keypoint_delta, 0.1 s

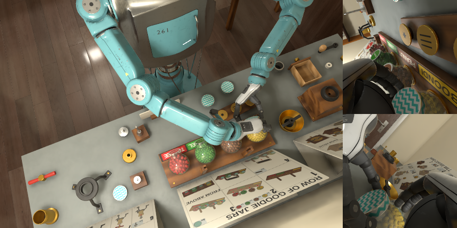R 267 919 268, 38 92 6, 91 -38 16, 46, tips 15 18 124, 21 78 126, 4 80 126. L 263 929 317, 33 48 -81, 94 -12 32, 63, tips 15 -8 124, 21 -85 126, 4 -86 125. Base. Camera 1853, -5 94 35, 100 6 0

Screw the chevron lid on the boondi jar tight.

R501504501501498501493503500t500501500i500498500m501497500 L499501501497525513501472485t500501500i500500500m500500500
